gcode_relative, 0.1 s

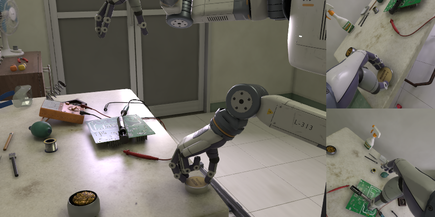R 589 -209 1062, 0 0 -100, 100 0 0, 96, tips 15 -12 123, 21 106 124, 4 106 125, -13 107 122, -28 104 102. L 504 71 756, -1 -2 -100, -82 57 0, 38, tips 15 -20 124, 24 -72 125, 6 -75 125, -10 -41 60, -22 -40 55. Camera 799 686 1147, -32 -89 -31, -94 34 -2

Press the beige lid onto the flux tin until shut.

T2 G91 G1 X0.0 Y0.0 Z0.0 A0.0 B0.0 C0.0 S34.9
